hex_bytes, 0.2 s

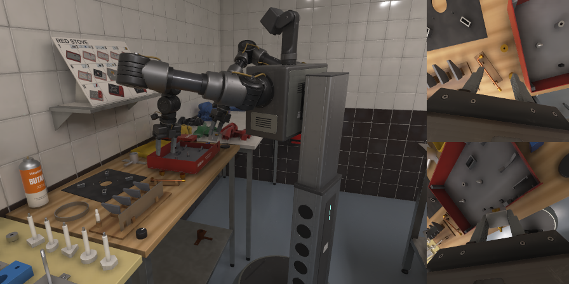R -6 372 1345, -37 92 -9, 66 33 67, 39. L -216 379 1096, -16 99 7, 78 8 62, 59. Camera 513, -1 30 95, 100 2 0

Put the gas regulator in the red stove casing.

8EE92885A6DA805561BB1800800800800800800759
